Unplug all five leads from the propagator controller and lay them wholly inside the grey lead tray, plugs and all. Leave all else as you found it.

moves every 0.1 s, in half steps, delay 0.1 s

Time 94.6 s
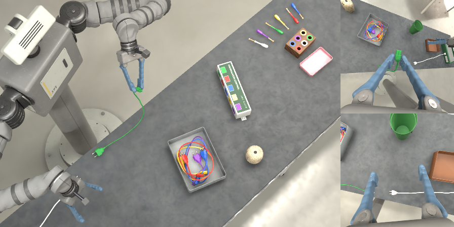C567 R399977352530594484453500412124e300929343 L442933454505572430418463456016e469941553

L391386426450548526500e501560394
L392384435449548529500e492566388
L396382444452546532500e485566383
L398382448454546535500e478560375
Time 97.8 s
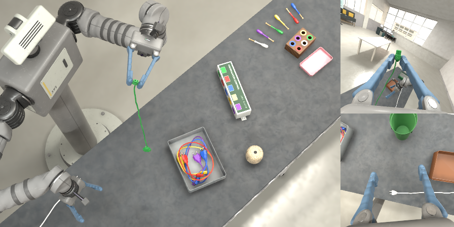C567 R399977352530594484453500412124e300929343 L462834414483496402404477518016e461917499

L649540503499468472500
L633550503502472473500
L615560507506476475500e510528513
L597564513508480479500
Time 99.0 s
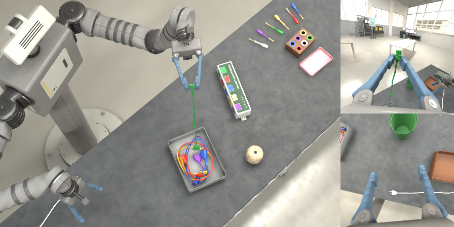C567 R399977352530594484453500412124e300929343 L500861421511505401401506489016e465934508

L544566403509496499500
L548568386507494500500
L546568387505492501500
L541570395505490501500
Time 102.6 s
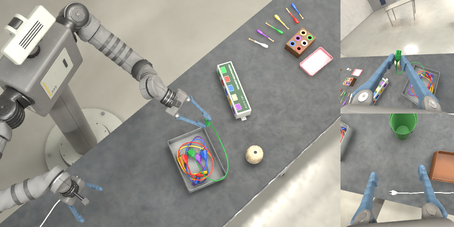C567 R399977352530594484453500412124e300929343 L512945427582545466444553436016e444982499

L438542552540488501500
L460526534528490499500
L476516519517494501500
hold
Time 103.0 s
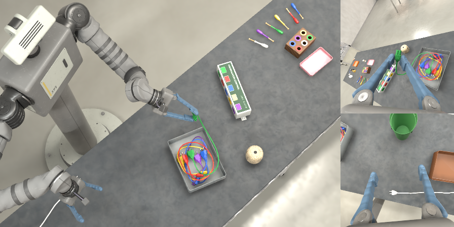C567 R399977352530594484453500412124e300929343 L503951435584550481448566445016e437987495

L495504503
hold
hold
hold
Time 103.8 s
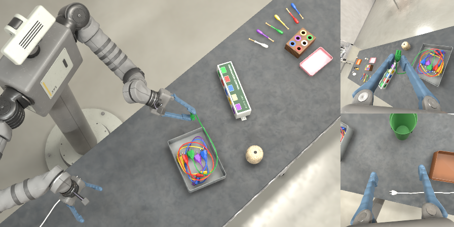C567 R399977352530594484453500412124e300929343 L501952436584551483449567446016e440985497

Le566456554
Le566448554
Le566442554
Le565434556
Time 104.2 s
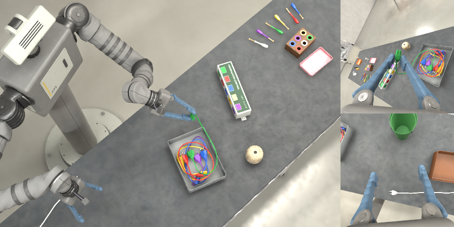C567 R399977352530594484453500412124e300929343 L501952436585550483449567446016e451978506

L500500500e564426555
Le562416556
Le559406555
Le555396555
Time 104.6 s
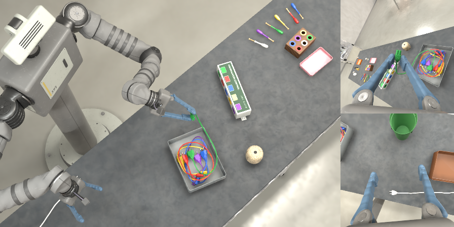C567 R399977352530594484453500412124e300929343 L501952436585550483449567446016e460966515

Le550388551
Le544382548
L495506503499502505500e531406540
L484510505496504509500
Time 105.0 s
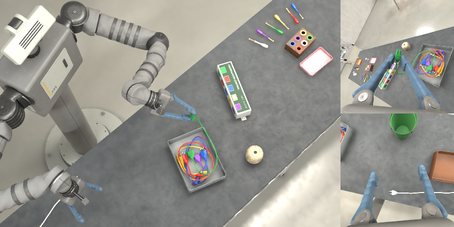C567 R399977352530594484453500412124e300929343 L501952435585550483449567446016e467949522

L463522504493508519500
L439532504491512527500
L413546504488516538500
L390556504486520546500
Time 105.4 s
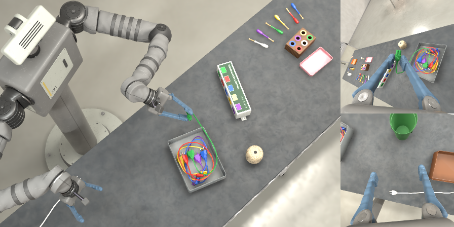C567 R399977352530594484453500412124e300929343 L495955436579557477441560446016e468947526

L378566495487518555500e502506527
L375572483490512560500e501498506
L382576460495500564500e496490467
L393578436499486564500e490492429
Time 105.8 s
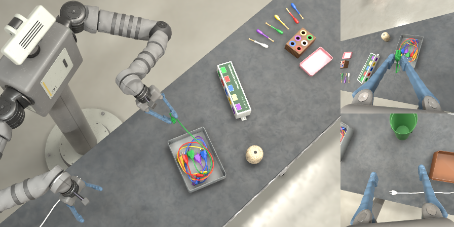C567 R399977352530594484453500412124e300929343 L477966435558574466423537448016e468948528

L411578411501472560500e480494398
L432578392504462556500e470500378
L462576380501458548500e460514377
L492576376496458540500e451530385
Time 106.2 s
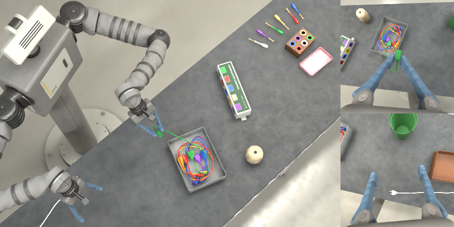C567 R399977352530594484453500412124e300929343 L464978421535590474423511437016e465947511

L531576378493460527500e447542399
L567574379489464516500e440552405
L597576390488468507500e439546415
L618578402487472501500
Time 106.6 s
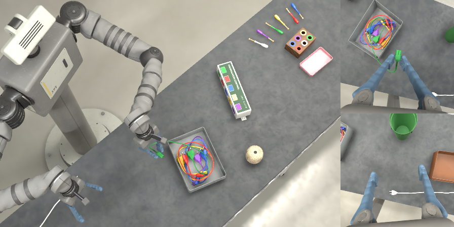C567 R399977352530594484453500412124e300929343 L468989402524595478438498421016e456953494

L629582424487478498500
L637584444486482497500
L638588469486486497500
L637588491486488497500
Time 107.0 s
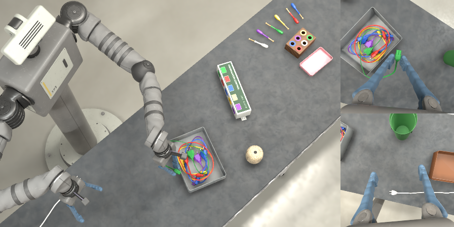C567 R399977352530594484453500412124e300929343 L487999390525594477449492414016e449954484

L631586507485492495500
L620578516482494490500
L604568521480496486500
L588558526482494485500
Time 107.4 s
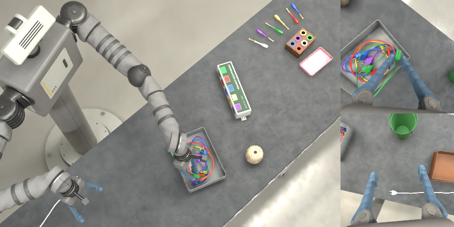C567 R399977352530594484453500412124e300929343 L506999390528591471453486413016e447955482

L573548528484494486500
L557536528
L543528525493496493500
L531520521496498493500
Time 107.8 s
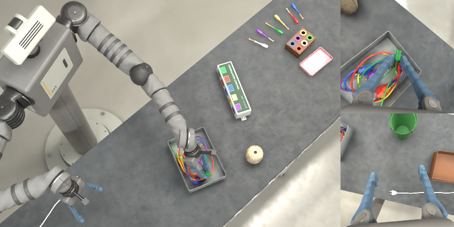C567 R399977352530594484453500412124e300929343 L517999394534587465455482413016e449959487

L521514515497498495500
L512510509498498497500
L508506505
hold
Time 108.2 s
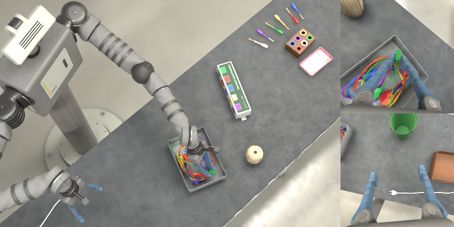C567 R399977352530594484453500412124e300929343 L521999396537586464455482412016e450961489

hold
hold
L501508502
L501516502500500500518
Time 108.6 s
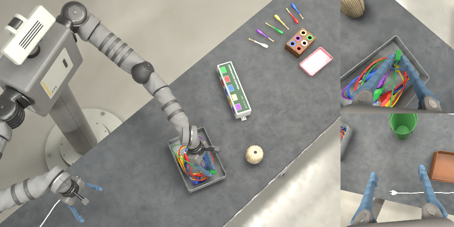C567 R399977352530594484453500412124e300929343 L521999396537585464456482412016e450961489

L500518500
hold
hold
hold
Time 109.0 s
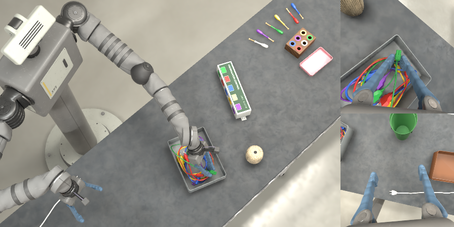C567 R399977352530594484453500412124e300929343 L521999397537585464456482412018e449961488

L500500500
L498496501
L496484505
L494466509
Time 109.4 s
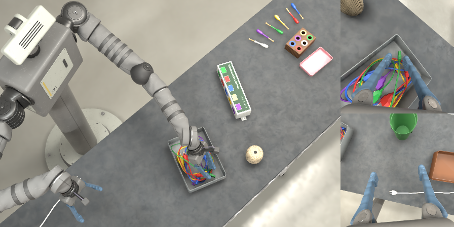C567 R399977352530594484453500412124e300929343 L521999397537585464456482412034e449962489

L490432511e533492543
L489400516
L487380529
L487378548
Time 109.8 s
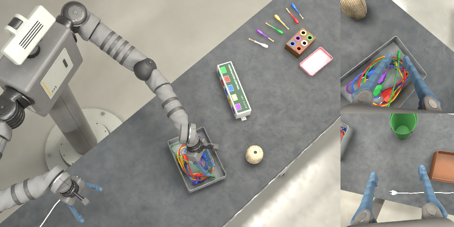C567 R399977352530594484453500412124e300929343 L520999398538585464456482412034e455960496

L485392579
L484408608
L481424634e547502642
L479434646
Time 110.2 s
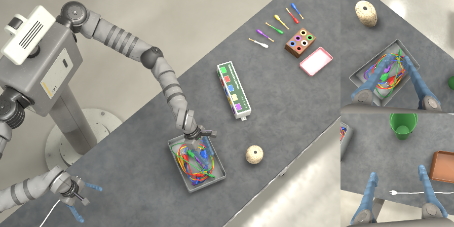C567 R399977352530594484453500412124e300929343 L517999410538585463456482412034e462960513

L477442647
L478448637
L483458611
L487470583
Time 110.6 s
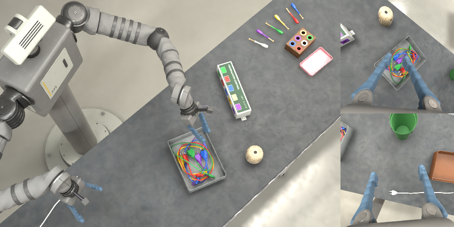C567 R399977352530594484453500412124e300929343 L514990433538585463455482412034e466959535

L492484549
hold
hold
L499498503
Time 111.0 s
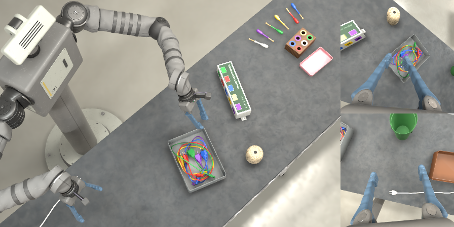C567 R399977352530594484453500412124e300929343 L512987441537585463455482412034e466958541

hold
hold
hold
hold
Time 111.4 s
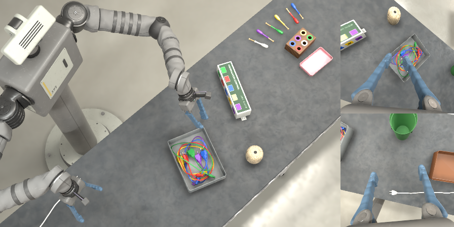C567 R399977352530594484453500412124e300929343 L512987441537585464456482412034e466958541

hold
hold
hold
hold
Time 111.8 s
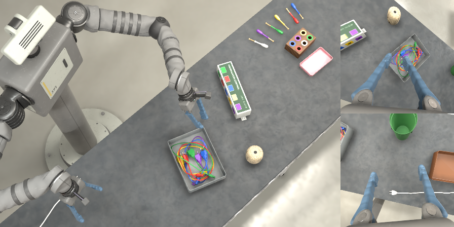C567 R399977352530594484453500412124e300929343 L512987441537585464456482412034e466958541

hold
hold
hold
hold
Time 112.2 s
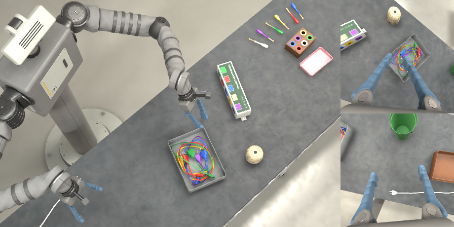C567 R399977352530594484453500412124e300929343 L512987441537585464456482412034e466958541

done
